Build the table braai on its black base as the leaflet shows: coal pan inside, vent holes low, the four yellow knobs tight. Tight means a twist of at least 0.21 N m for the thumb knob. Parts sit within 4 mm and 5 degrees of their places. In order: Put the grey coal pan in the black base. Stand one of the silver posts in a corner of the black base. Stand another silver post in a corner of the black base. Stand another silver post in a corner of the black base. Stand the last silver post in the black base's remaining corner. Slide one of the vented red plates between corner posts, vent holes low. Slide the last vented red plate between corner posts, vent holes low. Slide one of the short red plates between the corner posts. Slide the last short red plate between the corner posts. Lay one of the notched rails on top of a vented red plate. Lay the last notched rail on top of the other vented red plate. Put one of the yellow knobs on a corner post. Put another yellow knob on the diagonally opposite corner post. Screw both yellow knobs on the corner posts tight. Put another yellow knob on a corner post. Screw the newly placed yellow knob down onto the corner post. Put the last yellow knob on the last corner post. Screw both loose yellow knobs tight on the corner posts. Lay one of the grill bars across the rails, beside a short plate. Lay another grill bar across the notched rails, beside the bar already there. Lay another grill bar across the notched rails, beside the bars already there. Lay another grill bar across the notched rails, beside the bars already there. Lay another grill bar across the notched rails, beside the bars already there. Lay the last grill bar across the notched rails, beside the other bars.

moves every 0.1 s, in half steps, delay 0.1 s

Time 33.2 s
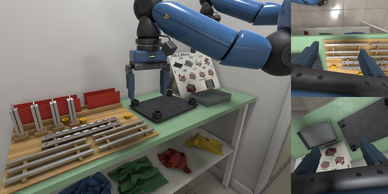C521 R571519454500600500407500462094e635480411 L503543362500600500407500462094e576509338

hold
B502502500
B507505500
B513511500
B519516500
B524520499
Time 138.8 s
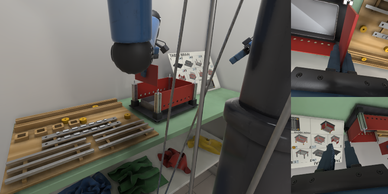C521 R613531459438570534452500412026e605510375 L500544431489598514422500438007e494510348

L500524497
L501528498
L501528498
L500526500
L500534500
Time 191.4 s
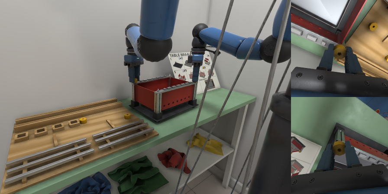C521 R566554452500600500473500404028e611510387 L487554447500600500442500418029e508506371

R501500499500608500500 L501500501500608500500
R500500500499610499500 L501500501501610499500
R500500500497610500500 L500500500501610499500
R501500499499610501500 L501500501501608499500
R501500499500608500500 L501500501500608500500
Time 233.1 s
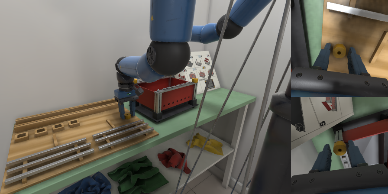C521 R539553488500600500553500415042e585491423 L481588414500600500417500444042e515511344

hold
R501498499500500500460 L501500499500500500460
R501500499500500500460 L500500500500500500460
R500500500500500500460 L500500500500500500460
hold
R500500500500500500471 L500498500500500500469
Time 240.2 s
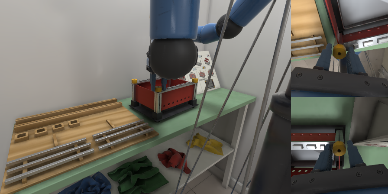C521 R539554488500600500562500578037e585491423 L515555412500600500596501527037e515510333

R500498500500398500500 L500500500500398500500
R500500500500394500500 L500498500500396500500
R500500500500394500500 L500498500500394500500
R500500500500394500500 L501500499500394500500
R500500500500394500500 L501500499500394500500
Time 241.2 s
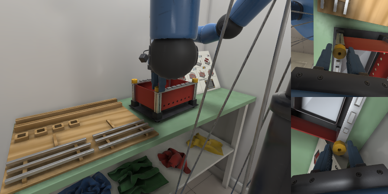C521 R539554488500600500403500525037e585491423 L515555412500600500436500577037e515510333

R501500499500394500500 L501500499500394500500
R500500500500396500500 L501498499500396500500
R500500500500396500500 L500498500500396500500
R500500500500394500500 L500500500499394499500
R500500500500394500500 L500500500499394499500
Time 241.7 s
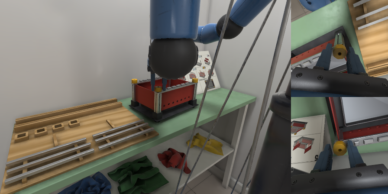C521 R539554488500600500427500431037e585491423 L515554412500600500401500486037e515510333

R500500500500394500500 L500500500500394500500
R499498499500394500500 L499500499500394500500
R499498499500394500500 L499500499500394500500
R500498500500396500500 L500498500500396500500
R500500500501402501500 L500500500500404500500
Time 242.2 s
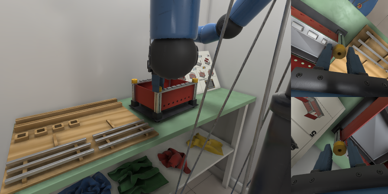C521 R538554488500600499520500402037e585490423 L515555412500600500460500408037e515510333

R500500500501440501500 L500500500500440500500
R501500499500480500500 L501500499500478500500
hold
R500500500501500499463 L500500500500500500463
hold
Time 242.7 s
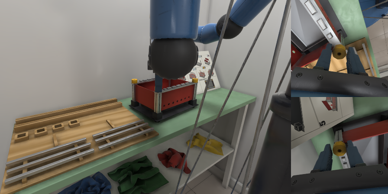C521 R539554488500600500554500416037e585491423 L515555412500600500496500400037e515510333

hold
hold
R500498500499508501500 L500498500500508500500
R500498500499546501500 L500498500500546500500
R500498500500584500500 L500498500500586500500
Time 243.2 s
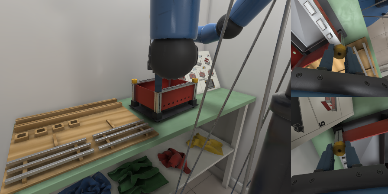C521 R539554488500600500548500412029e585491423 L515555412500600500489500401028e515510333

R500498500500602500500 L501498499500602500500
R500500500500606500500 L501498499500604500500
R500500500500606500500 L500500500500606500500
R500500500500606500500 L500500500500606500500
R500500500500606500500 L500500500500606500500
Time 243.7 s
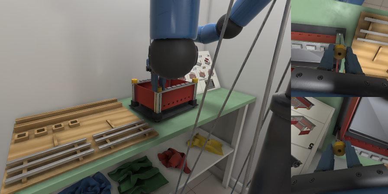C521 R539554488500600500464500407029e585491423 L515555412500600500416500445028e515510333

R500500500500606500500 L500500500500606500500
R500500500500604500500 L500500500500606500500
R500500500500604500500 L501500499500606500500
R501500501500606500500 L501500499500606500500
R501500501501606499500 L500500500500606500500
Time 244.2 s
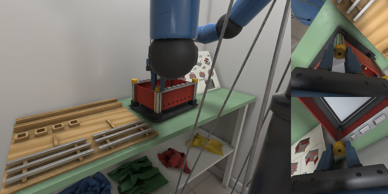C521 R538554488500600500402500481029e585490423 L515555412500600500409500542028e515510333

R501500501501606499500 L500500500500606500500
R501500501501606499500 L500500500500604500500
R501500501501606499500 L500500500500604500500
R501500501501606499500 L500500500500606500500
R501500501501606499500 L500500500500606500500
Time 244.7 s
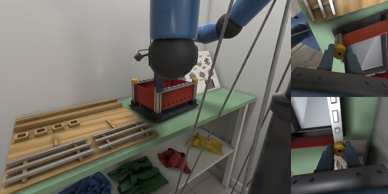C521 R538554488500600499432501573029e585490423 L515555412500600500487500599028e515510333

R501500501501606499500 L500500500500606500500
R503500500501606499500 L500500500500606500500
R503500500501604499500 L500500500500606500500
R501500501501604499500 L500500500500606500500
R501500501500598497500 L501500499500598500500
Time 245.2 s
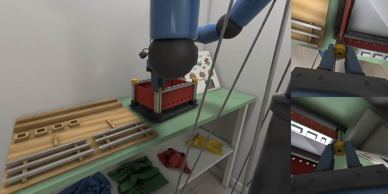C521 R538554488500600500536501593029e585491423 L515555412500600500584500555028e515510333

R500500500501562499500 L501500499500560500500
R501500499501522499500 L500500500500520500500
hold
hold
R503500500500500500510 L500500500500500500510
R501500501500500500508 L500500500500500500509
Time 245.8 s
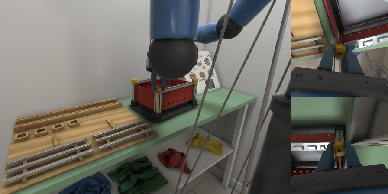C521 R538554488500600500568500574029e585491423 L515555412500600500598500521028e515510333

hold
hold
hold
hold
R499498499501492499500 L501498499500494500500
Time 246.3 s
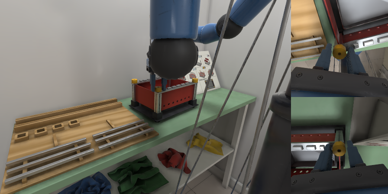C521 R539554488500600500568500574037e585491423 L515555412500600500598500521037e515510333

R500498497500454500500 L501498499500456500500
R501500499500414500500 L500500500500416500500
R500500500500398500500 L500500500500398500500
R500500500500396500500 L500500500500394500500
R500498500500394500500 L500500500500394500500
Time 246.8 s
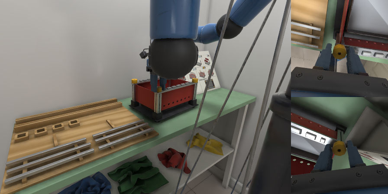C521 R539554488500600500520500598037e585491423 L515555412500600500574500568037e515510333

R500498500500394500500 L500500500499394499500
R500500500500394500500 L500498500499394499500
R500500500500394500500 L500498500500394500500
R500500500500396500500 L501500499500394500500
R500498500500394500500 L501500499500394500500
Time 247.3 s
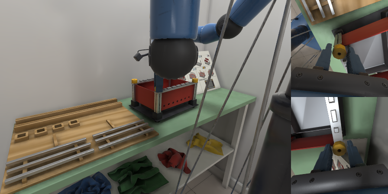C521 R539554488500600500435500576037e585491423 L515555412500600500491500600037e515510333

R500498500500394500500 L500500500499396501500
R500500500500396500500 L500500500500396500500
R501500499500396500500 L500500500500394500500
R501500499500394500500 L499498499500394500500
R500500500500394500500 L500498500500394500500
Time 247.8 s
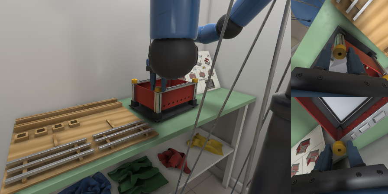C521 R539554488500600500403500475037e585491423 L515555412500600500407500536037e515510333

R500500500500394500500 L501500499500394500500
R500498500500394500500 L500500500500396500500
R500500500500394500500 L500500500500396500500
R500500500500394500500 L500500500500394500500
R500500500500394500500 L500500500500394500500
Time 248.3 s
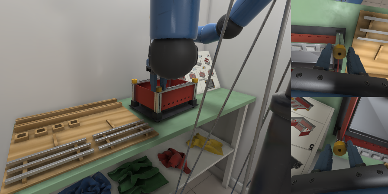C521 R539554488500600500461500408037e585491423 L515555412500600500414500448037e515510333

R499498499500396500500 L500498500501394499500
R499498499500402500500 L500498500501402499500
R500498500501440501500 L501500499500440500500
R501500499501480501500 L501500499500478500500
R501500499
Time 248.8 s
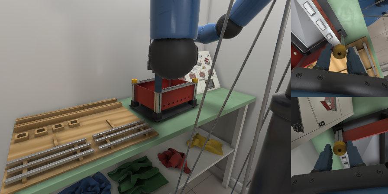C521 R538554488500600500553500415037e585491423 L515555412500600500494500400037e515510333

R500500500500500500463 L500500500500500500463
hold
hold
hold
hold
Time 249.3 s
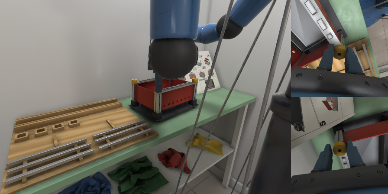C521 R539554488499600500555500416037e585491423 L515555412500600500496500400029e515510333

hold
R500500500500508500500 L500498500500508500500
R500500500500544500500 L500498500500546500500
R500500500499584499500 L500500500500586500500
R500500500499602499500 L500500500500602500500
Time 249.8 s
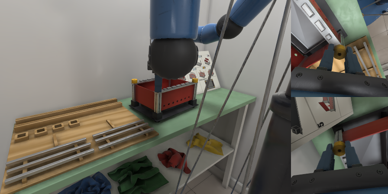C521 R538554488499600500542500409028e585491423 L515555412500600500481500402028e515510333

R501500499500606500500 L500500500500606500500
R501500499500606500500 L500500500500606500500
R500500500500606500500 L500500500500606500500
R500500500500604500500 L500500500500604500500
R500500500500606500500 L500500500500606500500
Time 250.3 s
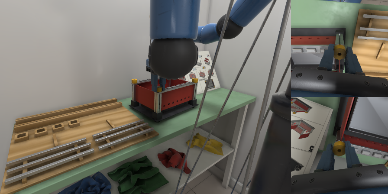C521 R539554488500600500455500411028e585491423 L515555412500600500411500454028e515510333

R500500500500606500500 L500500500500606500500
R500500500500606500500 L500500500500606500500
R500500500500606500500 L500500500500606500500
R501500501500606500500 L500500500500606500500
R501500501501606501500 L500500500500606500500
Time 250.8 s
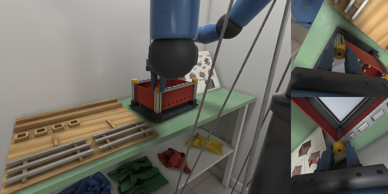C521 R539554488500600500400500491028e585490423 L515555412500600500414500551028e515510333

R501500501501606501500 L501500499500604500500
R501500501500606500500 L501500499500604500500
R501500501501604499500 L500500500500606500500
R500500500501604499500 L500500500499606499500
R500500500501606499500 L501500499500606500500
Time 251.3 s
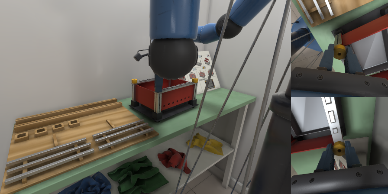C521 R539554488500600499448501585028e585490423 L515555412500600500507500600028e515510333

R501500501501606499500 L501500499500606500500
R501500501501606499500 L501500499500606500500
R501500501501606499500 L500500500500606500500
R501500501501598499500 L500500500500598500500
R501500501501560499500 L500500500500560500500
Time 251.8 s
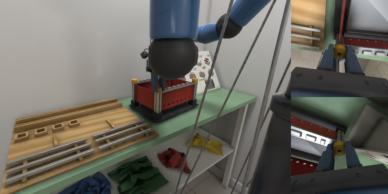C521 R538555488500600499535501593028e585490423 L515555412500600500583500555028e515510333

R501500501501522499500 L501500499500522500500
hold
hold
R500500500501498499510 L500500500499500499510
R500500500501498499509 L500500500499500499509
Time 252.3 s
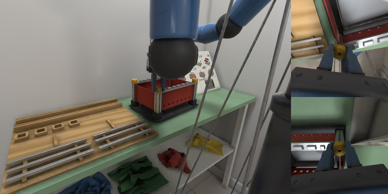C521 R538555488500600499568501574028e585490423 L515555412500600501598500521028e515510333

hold
hold
hold
R501500499
R501500499500494500500 L500498500500492500500
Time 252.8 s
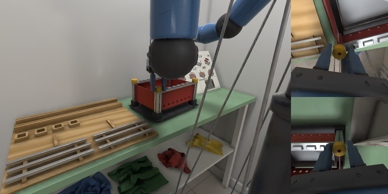C521 R538555488500600500567500574037e585490423 L515555412500600500598500521037e515510333

R500498500500456500500 L500498500500454500500
R500498500500416500500 L500500500500414500500
R500500500500398500500 L500500500500398500500
R500500500500394500500 L501500499500394500500
R500500500500394500500 L501500499499394501500
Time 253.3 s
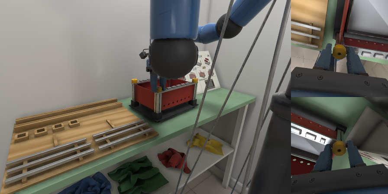C521 R539555488501600500520500598037e585490423 L515555412500600500573500568037e515510333

R500500500500394500500 L500500500499394501500
R500500500500396500500 L500498500500396500500
R500498500500394500500 L500498500500396500500
R501498499499394501500 L500500500500394500500
R501500499499394501500 L500500500500394500500
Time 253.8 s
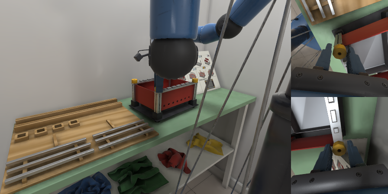C521 R539555488501600500427500568037e585490423 L515555412500600500481500598037e515510333

R500500500500396500500 L500500497500394500500
R500500500500396500500 L500500500500394500500
R500498500500394500500 L500500500500394500500
R500498500500394500500 L500500500500394500500
R500500500500394500500 L500498500500396500500
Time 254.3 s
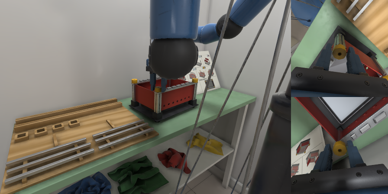C521 R539555488500600500403500475037e585491423 L515555412500600500406500535037e515510333

R499500499500394500500 L500498500500394500500
R500500500500396500500 L500500500500394500500
R500500500500396500500 L501500499500396500500
R500498500501394501500 L500500500500396500500
R500498500501394501500 L500500500500394500500
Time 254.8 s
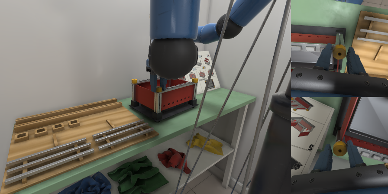C521 R539555488500600500470500405037e585490423 L515555412500600500420500439037e515510333

R501500499500394500500 L500500500500394500500
R501500499500402500500 L500498500500402500500
R500500500500440500500 L500498500500440500500
L501500499501480499500
hold
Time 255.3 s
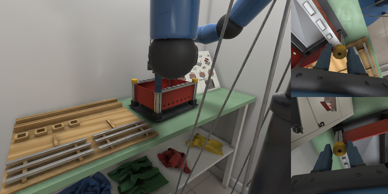C521 R539555488499600500552500414037e585491423 L515555412500600500492500400037e515510333

R500498500500500500463 L500500500500500500463
hold
hold
hold
hold
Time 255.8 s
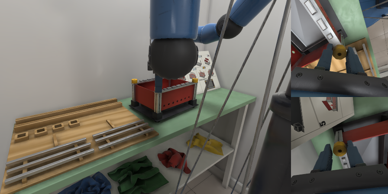C521 R539555488500600500555500416037e585490423 L515555412500600500496500400030e515510333

hold
R500500500500508500500 L500498500500508500500
R500500500500544500500 L500500500500546500500
R500500500500584500500 L500500500500584500500
R500500500500602500500 L500500500500602500500
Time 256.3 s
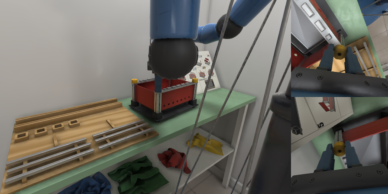C521 R539555488499600500542500409028e585491423 L515555412500600500481500402029e515510333

R500500500500606500500 L500500500500606500500
R500500500500606500500 L500500500500606500500
R500500500500606500500 L500500500500604500500
R500500500500606500500 L500500500500606500500
R500500500500606500500 L500500500500606500500
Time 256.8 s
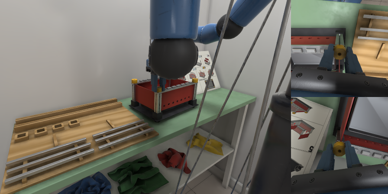C521 R539555488500600500446500416028e585491423 L515555412500600500407500462029e515510333

R501500501500604500500 L500500500500606500500
R501500501500604500500 L500500500500606500500
R501500501500606500500 L500500500500604500500
R501500501500606500500 L500500500500606500500
R501500501500606500500 L500500500500606500500
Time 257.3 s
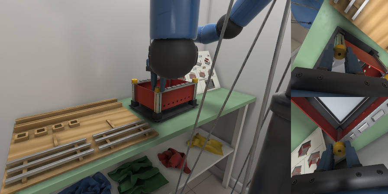C521 R538555488500600500400500501028e585491423 L515555412500600500419500559029e515510333

R501500501500606500500 L500500500500606500500
R501500501500606500500 L501500499500606500500
R501500501500606500500 L501500499500606500500
R501500501500606500500 L500500500500606500500
R501500501501606499500 L500500500499604499500
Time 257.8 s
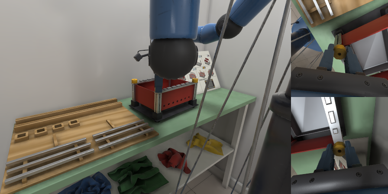C521 R538555488500600500440500580028e585490423 L515555412499600500497500600029e515510333

R501500501501606499500 L501500499500604500500
R503500500500606500500 L501500499500606500500
R503500500501606499500 L500500500499606499500
R503500500501598499500 L500500500499598499500
R503500500500560500500 L501500499500560500500
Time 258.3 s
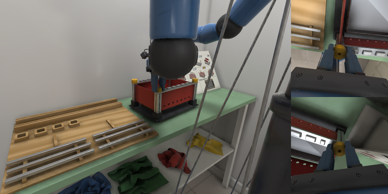C521 R538555488500600500545500589028e585490423 L515555412500600500588500547029e515510333

L501500499500522500500
hold
R500500500501500499500
hold
hold
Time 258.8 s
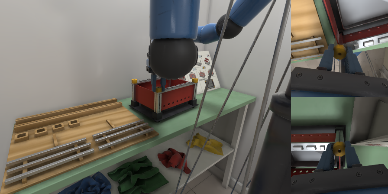C521 R539555488500600500567501574028e585490423 L515555412500600500598500521029e515510333

R501500501500500500510 L501500499500500500510
R503500500500500500509 L501500499500500500508
hold
hold
R500500500 L500500500
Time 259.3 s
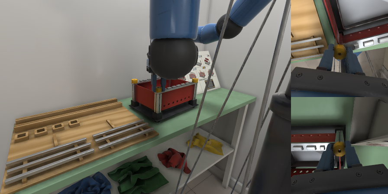C521 R539555488499600499567501574028e585491423 L515555412500600501598500521029e515510333

hold
R500500500501492499500 L500498500500492500500
R500500500501454499500 L500498500500454500500
R499500499500414500500 L500500500500414500500
R499498499500398500500 L500500500500398500500
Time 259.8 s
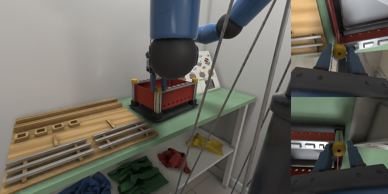C521 R539555488500600500562500579037e585490423 L515555412500600500596500528037e515510333

R500498500500396500500 L500500500500396500500
R500500500500394500500 L500498500500394500500
R500500500500394500500 L500500500500394500500
R500500500500394500500 L500500500500394500500
R500500500500396500500 L500500500500394500500
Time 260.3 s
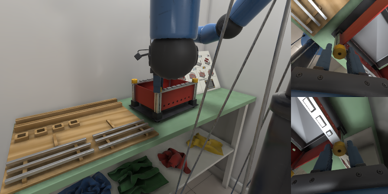C521 R538555488500600500460500592037e585491423 L515555412500600500521500598037e515510333

R501500499500396500500 L500498500500396500500
R501498499500394500500 L501500499500396500500
R500498500500394500500 L501500499500394500500
R500500500500394500500 L500500500500394500500
R500500500500394500500 L500498500500394500500
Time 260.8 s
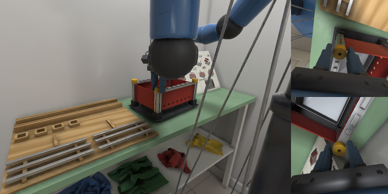C521 R539555488500600501401500515037e585491422 L515555412500600500428500569037e515510333

R500500500500396500500 L500500500500394500500
R500500500500396500500 L500500500500394500500
R500500500500394500500 L500500500501396499500
R500498500500394500500 L500498500501394499500
R500498500500394500500 L501498499500394500500
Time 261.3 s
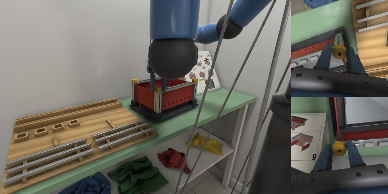C521 R539555488499600500435500424037e585491423 L515555412500600500403500476037e515510333

R500498500500394500500 L500500500500396500500
R500500500500394500500 L500500500500394500500
R500500500500396500500 L500500500499394499500
R501500499501402501500 L500500500500402500500
R501500499501440501500 L500500500500440500500
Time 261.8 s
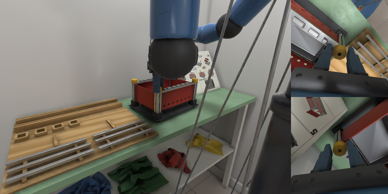C521 R539555488500600499530499405037e585490423 L515555412500600500470500405037e515510333

R500500500501480499500 L501498499500480500500
R500498500
R499498499500500500463 L499500499500500500463
hold
R500500500 L500500500
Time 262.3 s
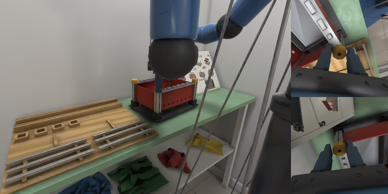C521 R539555488500600500555500416037e585491423 L515555412500600500497500400037e515510333

hold
hold
hold
R500500500500508500500 L500500500500508500500
R500500500500546500500 L501500499500546500500
